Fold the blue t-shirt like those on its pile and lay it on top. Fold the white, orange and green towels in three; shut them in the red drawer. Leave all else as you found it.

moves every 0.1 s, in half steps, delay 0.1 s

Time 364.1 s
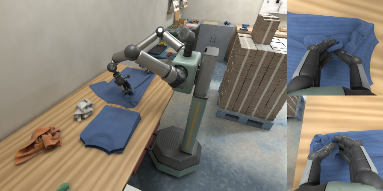C533 R525684638563570467462490408004t500492644i523508646m500513648r477508646e546589657 L475682538551585486473500404002t500507643i523492646m500487647r477492646e488586499

R503498500t500496500i500504500m500501499e493510499 Lt500505501i500498500m500499500r500498500
R503498502i500504500m500504500r500502500 Lt500501499i500499499m500496500r500498499
R505500504t500498499i500504500m500506501r500503500 Lt500500499i500497500m500494501r500497500
R505500504t500499500m500504501
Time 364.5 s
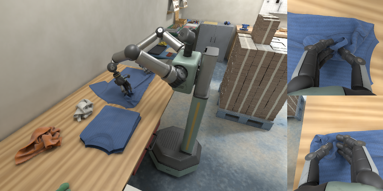C533 R525684638563570467462490408009t500484645i523512646m500511646r477513647e546590658 L475682538551585486473500404010t500517646i523487647m500489646r477487647e488586499

Rt500497500i500504500m500505500r500504500 Lt500503499i500496500m500495500r500496500
R503498502m500503500 Lt500502500m500497500
R505498504t500495500i500505500m500505500r500505500 Lt500504500i500495500m500495500r500495500
R505500504t500498500i500502500m500502500r500502500 Lt500502500i500498500m500498500r500498500
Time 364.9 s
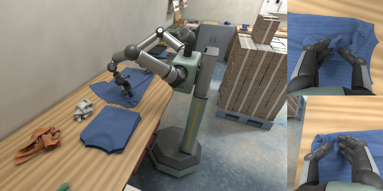C533 R525684639563570467462490408016t500482645i523516646m500516646r477516647e546590658 L475682538551585486473500404017t500518645i523484647m500484646r477484646e488586499

Rt500495500i500504500m500504500r500504500 Lt500505500i500495500m500495500r500495500
R504500501t500498500i500502500m500502500r500502500 Lt500503500i500498500m500498500r500498500
R505498504t500495500i500505500m500505500r500505500e494508501 Lt500505500i500495500m500495500r500495500
R505498504t500498500i500502500m500502500r500502500 Lt500502500i500498500m500498500r500498500
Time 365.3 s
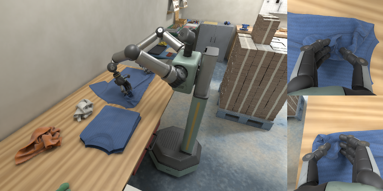C533 R526684639563570467462490408024t500479645i523520647m500520646r477520647e547590658 L475682538551585486473500404025t500522645i523479647m500480647r477479646e488586499

Rt500495500i500505500m500504500r500505500 Lt500505500i500495500m500495500r500495500
R506500502t500498500i500502500m500501500r500502500 Lt500502500i500498500m500498500r500498500
Rt500495500i500505500m500505500r500505500 Lt500505500i500495500m500495500r500495500
R505498504t500498500i500501500m500502500r500502500 Lt500502500i500498500m500498500r500498500
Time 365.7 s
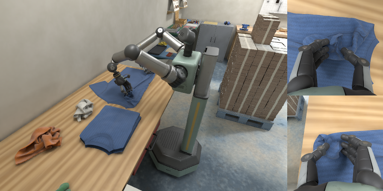C533 R526684640563570467462490408031t500475645i523524647m500524647r477524647e547591659 L475682538551585486473500404033t500526645i523475647m500476647r477476647e488586499

Rt500495500i500504500m500505500r500505500 Lt500505500i500495500m500495500r500495500
R503500502t500498500i500501500m500502500r500502500 Lt500502500i500499500m500498500r500498500
R503500502t500495500i500505500m500504500r500504500 Lt500505500i500496500m500495500r500495500
R504500501t500493500i500507500m500507500r500507500 Lt500507500i500494500m500494500r500494500
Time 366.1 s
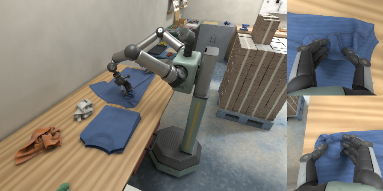C533 R526684641563570467462490408039t500471645i523527647m500528647r477528647e547591659 L475682538551585486473500404040t500529645i523472647m500472647r477472647e488586499

hold
hold
R503498500
hold
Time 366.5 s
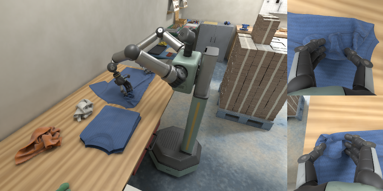C533 R526684641563570467462490408050t500466645i523533647m500534647r477533647e547591660 L475682538551585486473500404051t500535645i523466647m500466647r477466647e488586499

R500496500t500498500i500502500m500501500r500502500e493510497 L499496502t500502500i500498500m500498500r500498500
R494492501499502502500t500497500m500502500r500502500 L488484506
Ri500502500 L481478508m500498500r500498500
L489484507
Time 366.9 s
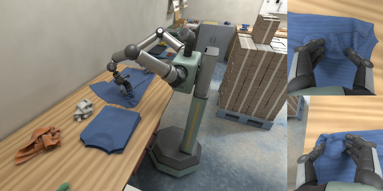C533 R526684642562571466462490408053t500464645i523535647m500535647r477535647e547591660 L473681538551585486473500404054t500537645i523465647m500465647r477465647e488585501

hold
hold
hold
hold
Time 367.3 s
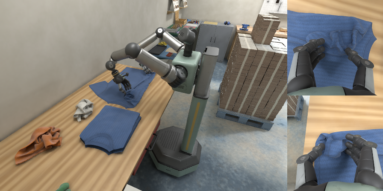C533 R525683642562571466461490408056t500462645i523536647m500536647r477536647e546591660 L472679539551585486473500404055t500537645i523465647m500464647r477464647e489584503

R504482501508498512500 L501484498504502508500
R506466502516496525500e564460541 L501468498506504518500
R509460502516496531500e575448534 L507462498508504522500
R509462502516496531500e570452525 L507466498508504522500
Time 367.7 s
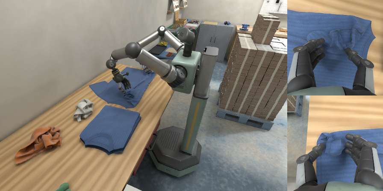C533 R525680642556578471463492407056t500462645i523536647m500536647r477536647e554587665 L471676539545588488472501404055t500537645i523465647m500464647r477464647e491582498

R503464502513498531500e568464527 L503470500508504522500
R500466503513500531500e570474528 L503472500508502522500
R503466505513500531500 L504474498510500523500
R506466505512500533500 L508474496510500523500
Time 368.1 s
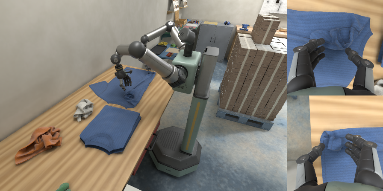C533 R526672643536591481466494406056t500462645i523536647m500536647r477536647e571578671 L472669539529595492469502405055t500537645i523465647m500464647r477464647e496577487

R506466502512500533500 L509474495510500523500
R505468504513500531500 L510476497510500523500e528490456
R505470504512500530500e557502522 L510480497510500523500
R503472505512498530500 L511482496508500522500
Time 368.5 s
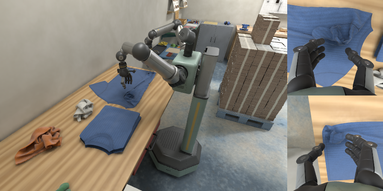C533 R526665644513599491468495405056t500462645i523536647m500536647r477536647e587576677 L473664538512599500469504405055t500537645i523465647m500464647r477464647e502576475

R505482504506498518500 L507488498506500512500
R502492501503500505500 L503494500502500504500
R500500500 L498500499
hold
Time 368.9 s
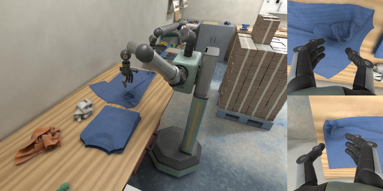C533 R526661645498600497469496405056t500462645i523536647m500536647r477536647e594576680 L474661538501600504469504405055t500537645i523465647m500464647r477464647e505576469

hold
hold
L506498499
R503498500 L504498498
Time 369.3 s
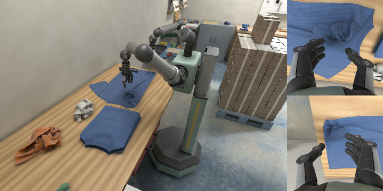C533 R526662645499600497469497405056t500462645i523536647m500536647r477536647e594576680 L473662538501600504468504405055t500537645i523465647m500464647r477464647e505576469

hold
hold
hold
R501498498502486501500t500499500i500502500m500501500r500501500 L503498500499514502500t500503500i500497500m500498500r500498500
R501498498506472502500m500502500r500502500 L504498501498528503500t500502500i500498500m500499500r500499500
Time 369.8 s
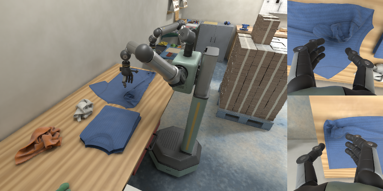C533 R526662645499600497469497405056t500462645i523536647m500536647r477536647e594576680 L474662538501600504468504405055t500537645i523465647m500464647r477464647e505576469

R501500498507468503500t500497500i500503500m500503500r500503500 L506500502498532506500t500505500i500495500m500496500r500496500
R501500498507466503500t500498500i500501500m500501500r500502500 L504500501498534506500t500501500i500499500m500499500r500499500
R503498500507466503500t500497500i500503500m500503500r500503500 L506498499499534504500t500504500i500496500m500495500r500495500
R502498501507466503500t500498500i500501500m500501500r500501500 L506500499499534504500t500501500i500499500m500498500r500498500
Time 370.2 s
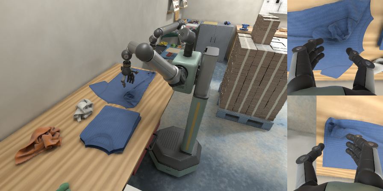C533 R526662645497600501491501400059t500461645i523538647m500538647r477538647e594575678 L474662538499600502447501415061t500540645i523461647m500462647r477462647e506574470

R500500500507468503500t500497500i500503500m500504500r500503500e502490491 L507500501498532506500t500505500i500496500m500495500r500495500
R501500498507468503500t500498500i500501500m500502500r500501500 L506500502498532506500t500502500i500499500m500499500r500499500
R503500500507468503500t500496500i500504500m500504500r500504500 L506500499499534504500t500505500i500496500m500496500r500496500
R503500500507468503500t500498500i500502500m500501500r500502500 L506500499499534504500t500502500i500498500m500499500r500499500
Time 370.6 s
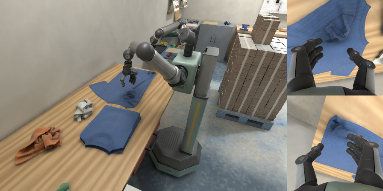C533 R526662645494600506517507402064t500459645i523540647m500540647r477540647e595573677 L475662538495600501428497431067t500543645i523459647m500458647r477458647e507574470

R501500498507466503500t500496500i500504500m500503500r500504500 L506502499498532506500t500505500i500495500m500496500r500496500
R501502498507466503500t500498500i500502500m500501500r500501500 L507502501498532506500t500502500i500498500m500499500r500499500e494508498
R503502500507468503500t500496500i500504500m500504500r500504500 L508502499498534503500t500504500i500496500m500495500r500495500
R503502500507468503500t500498500i500501500m500502500r500502500 L507502498498532503500t500502500i500499500m500498500r500498500
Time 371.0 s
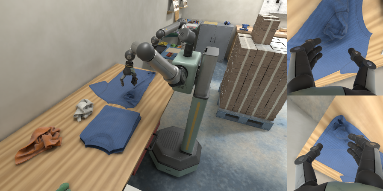C533 R526662645489599510541513410069t500456645i523543647m500542647r477543647e596573677 L476662539491600501413493452073t500546645i523455647m500456647r477456647e507574469

R503502500507466503500t500496500i500504500m500504500r500504500 L507502498498532506500t500505500i500495500m500495500r500495500
R503502500507468503500t500498500i500502500m500502500r500502500 L508502499498534506500t500502500i500498500m500499500r500499500
R503502500507468503500t500496500i500504500m500504500r500504500 L508502499499534504500t500505500i500495500m500496500r500496500e495510491
R503502500507468503500t500498500i500501500m500502500r500501500 L508504499499532504500t500501500i500499500m500499500r500499500e489518488
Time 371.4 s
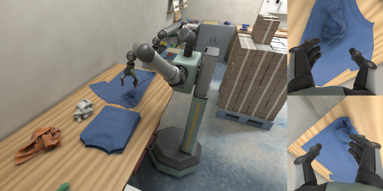C533 R526663645484598512562519424075t500453645i523546647m500546647r477546647e597573678 L477663538488599502404489476080t500550645i523452647m500452647r477452647e507575467

R501504498507468503500t500496500i500504500m500504500r500504500 L507506498498532506500t500504500i500496500m500495500r500495500
R501504498507466503500t500498500i500501500m500501500r500501500e505518517 L507504498498532506500t500501500i500499500m500499500r500499500
R503504500507466503500t500496500i500504500m500504500r500504500 L510504497499534504500t500504500i500496500m500496500r500496500
R504506501507468503500t500499500i500501500m500501500r500501500 L510506497499534504500t500501500i500499500m500499500r500499500
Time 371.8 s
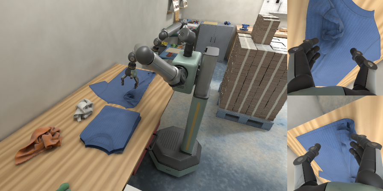C533 R526664645479597513576525440080t500450645i523548647m500548647r477548647e599575680 L478664538485599504401485498085t500552645i523449647m500449647r477449647e506578465

R503504500507468503500t500496500i500504500m500504500r500504500 L508506496496532505500t500505500i500496500m500496500r500496500
R503506500507468503500 L508508496496530505500t500501500i500499500m500499500r500499500
R503518500505478504500e498522516 L510522497500522503500t500505500i500496500m500496500r500496500
R504534498502490501500e484532520 L512538497502512501500t500507500i500494500m500493500r500493500
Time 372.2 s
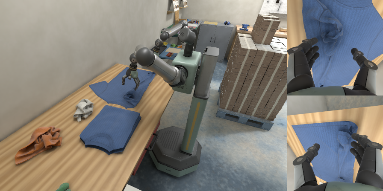C533 R526665645472595512589530466087t500447645i523552647m500552647r477552647e601578682 L480666538483598506405482526091t500555645i523446647m500447647r477447647e506579463

R504542498e476530517 L511548496t500510500i500490500m500490500r500490500e479526501
R503546500e478522511 L509550495t500510500i500490500m500490500r500490500e472536500
R504546498500500500500 L512552494e472534503
R507544498 L512548494i500497499
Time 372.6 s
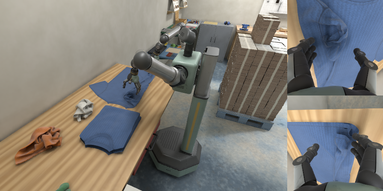C533 R526674645471595512590531470089t500446645i523552647m500553647r477552647e597584686 L482676537483598507407481531108t500563645i523438647m500437647r477437647e502585461

R504526498 L508528496
L504508498
R503498500
hold
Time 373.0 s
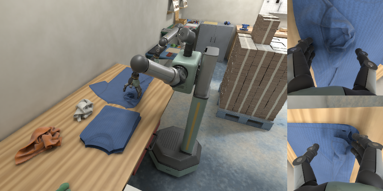C533 R526680645472595512590531470089t500446645i523552647m500553647r477552647e594586687 L483683536483598507407481530115t500567645i523435646m500434647r477434647e499588462

hold
hold
R500500500 L499498502
R497500500 L499498502
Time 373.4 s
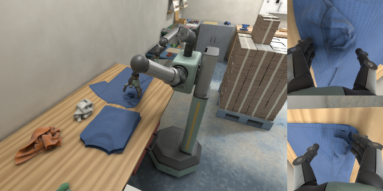C533 R526680645472595512590531470089t500446645i523552647m500553647r477552647e595586687 L483683536483598507407481530115t500567645i523435646m500434647r477434647e500588462

L500500500
hold
hold
hold
R500500500 L492496504500500503500t500499500i500501501m500502500r500502500
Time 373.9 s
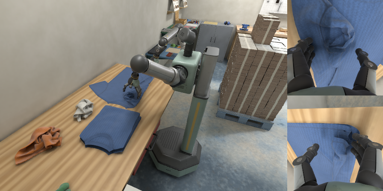C533 R526681645472595512590531470089t500446645i523552647m500553647r477552647e594586687 L482683537483598507407481530115t500567645i523435646m500434647r477434647e499588462

R497502500 L481496508501500506500t500495501i500503501
R495504503 L477498507502500507500t500498500i500502501m500500499r500500499
R495506503 L477498507503500505500t500497500i500503500m500502500r500503500
R493504502 L479496507503500505500t500495501m500503501r500503501
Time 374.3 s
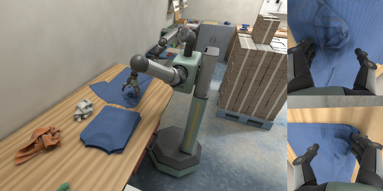C533 R525681646472595512590531470089t500446645i523552647m500553647r477552647e593587687 L479683538479598508407478530111t500565646i523436647m500436647r477436647e499588463

R493502502 L479496507502500507500t500485502i500507501m500508502r500508502
R495500503 L478498508502500507500t500500499i500500499m500502500r500502500
R495500503 L478498508502500504500t500501500i500501500m500499500
R493500502 L478498508502500504500t500492500i500505500m500504500r500504500
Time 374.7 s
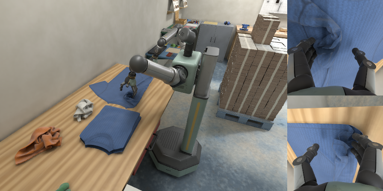C533 R523682647472595512590531470089t500446645i523552647m500553647r477552647e592587687 L473683540476596510408474530098t500557647i523441647m500441648r477441648e498589464

R492500504 L478498508t500502499i500501500m500500499r500500499
R492500504 L478498508t500497500i500502500m500501500r500502500
R492500504 L477498507500500503500t500505498i500498499m500499499r500498499
R492498504 L477498507
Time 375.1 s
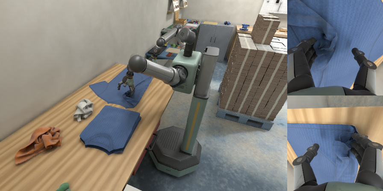C533 R521682647472595512590531470089t500446645i523552647m500553647r477553647e591588687 L468682541474596511409472530098t500557646i523442647m500441647r477442647e497590465

R491498505 L478496508t500503499r500499500
R491500505 L478498508502500501500
R491500505 L478498508
R489500504 L478498508502500504500i500501500r500501500
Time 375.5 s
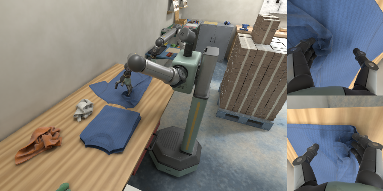C533 R519682649472595512590531470089t500446645i523552647m500553647r477553647e590588687 L463682543473596511409471529102t500560645i523441646m500441647r477441647e495590467

R489498504 L478498508m500501500
R489498504 L477498507
R488500506 L478498505502500501500t500499500r500501500
R488500506 L478498508500500503500
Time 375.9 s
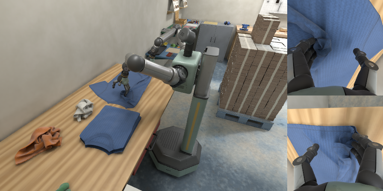C533 R516683650472595512590531470089t500446645i523552647m500553647r477553647e589588687 L457682545471595512409469529101t500560645i523441646m500441647r477441647e494591469

R489498507 L478498508500500503500i500501500m500501500e490510510
R489498507 L478498508t500497500i500503500m500502500r500501500
R487500507 L478498505500500503500t500499500i500501500m500501500
R485500506e489496494 L477498507
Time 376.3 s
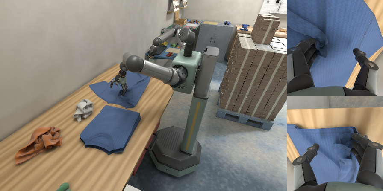C533 R513683651472595512590531470089t500446645i523552647m500553647r477553647e588589686 L452682547470595512410468529100t500559645i523442646m500442647r477442647e492592471

R487498507 L478498508502500501500r500501500
R487498507 L478498508503500502500
R487500507 L478498508i500501500m500501500
R485498509 L478498508500500503500t500499500
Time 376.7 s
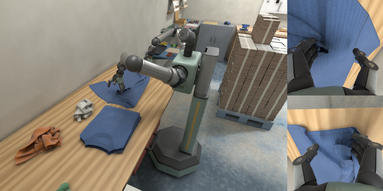C533 R510683653472595512590531470089t500446645i523552647m500553647r477553647e586588686 L446682549469594513410466529099t500559645i523443646m500443647r477443647e491593472

R485498509e488512503 L478498508500500503500r500501500
R484498508 L478498508m500501500
R485500509 L478498505500500503500t500499500
R485498509 L478498505r500501500
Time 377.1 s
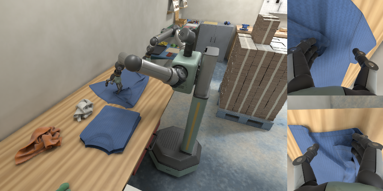C533 R506683655472595512590531470090t500446645i523552647m500553647r477553647e584590686 L441682550468594513411465529098t500558645i523443646m500443647r477443647e490593475

R484498508 L479500507502500501500t500499500i500501500m500501500
R483500509 L478498508t500497500i500503500m500502500r500502500
R485500509 L478498508500500503500t500499500i500501500m500501500r500501500
R491498505
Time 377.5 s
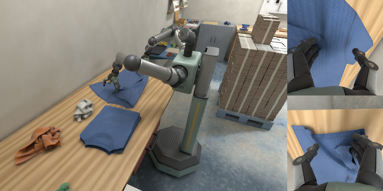C533 R502683657472595512590531470090t500446645i523552647m500553647r477553647e582590686 L436682552467593514411464529096t500557645i523444646m500444646r477444647e489594477

L497498500
L501498498502500501500
hold
hold
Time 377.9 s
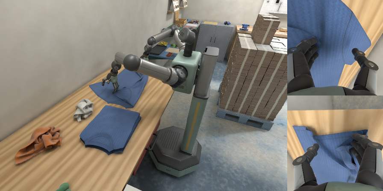C533 R500683658472595512590531470090t500446645i523552647m500553647r477553647e581590685 L434682553466593514412463528095t500557645i523444646m500444646r477444647e488594478

hold
hold
R515500494 L493488502
R527500488 L486478504
R533500488 L489474507
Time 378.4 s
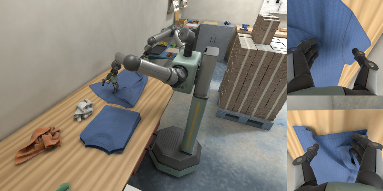C533 R501683657472595512590531470090t500446645i523552647m500553647r477553647e582591686 L433681553465593514412463528095t500557645i523444646m500444646r477444647e488594478

R532500489 L493472505
R530500488 L498470503e505484509
R528498487 L500470500
R530498485e511492499 L501468498
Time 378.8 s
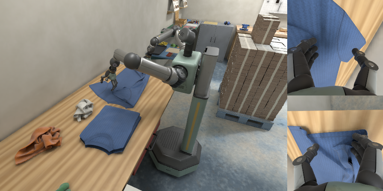C533 R507683655471595512590531470089t500446645i523552647m500553647r477553647e586591687 L431676554466593514412463528095t500557645i523444646m500444646r477444647e489591480

R530498488e511494499 L501468498
R530498488 L501466498
R527500488 L503468500
R524500489 L504468498
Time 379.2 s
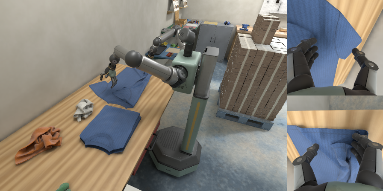C533 R514683652471595512590531470089t500446645i523552647m500553647r477553647e589590687 L431669554466593514412463528095t500557645i523444646m500444646r477444647e491588480

R523498490 L504468498
R523498490 L504468498
R522500489 L504470498
R512498494 L503480500
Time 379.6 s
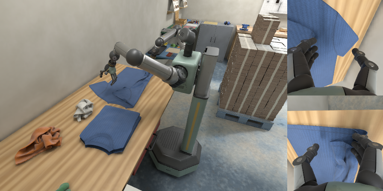C533 R519683650472595512590531470089t500446645i523552647m500553647r477553647e591590688 L431662554465593514412463528095t500557645i523444646m500444646r477444647e492586479

hold
hold
R501500498
hold
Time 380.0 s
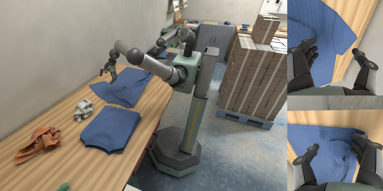C533 R520683649472595512590531470089t500446645i523552647m500553647r477553647e592590688 L431660554466593514412463528095t500557645i523444646m500444646r477444647e493585480

hold
L504498498
hold
R504498498
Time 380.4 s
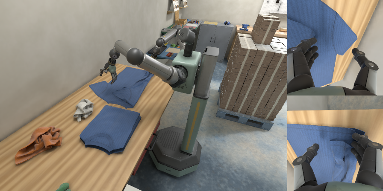C533 R521683649472595512590531470089t500446645i523552647m500553647r477553647e592590688 L432660554466593514412463528095t500557645i523444646m500444646r477444647e493585480

hold
hold
hold
R503476500
R504456498
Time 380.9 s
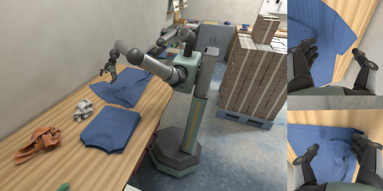C533 R521683649472595512590531470089t500446645i523552647m500553647r477553647e592590688 L432660554466593514412463528095t500557645i523444646m500444646r477444647e493585480

R504454498500506500500 L504498498
R502462497500516500500e498472483
R501476496501524498500
R501484496501530498500
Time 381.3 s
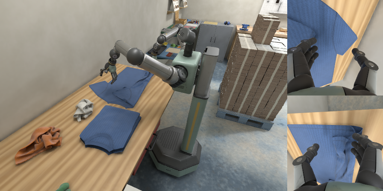C533 R521674649472595513589531465089t500446645i523552647m500553647r477553647e594586686 L432659554465593514412463528095t500557645i523444646m500444646r477444647e493585479

R499488494502534501500
R499488494502534501500
R499488494500532500500
R499490494500532500500e475470467
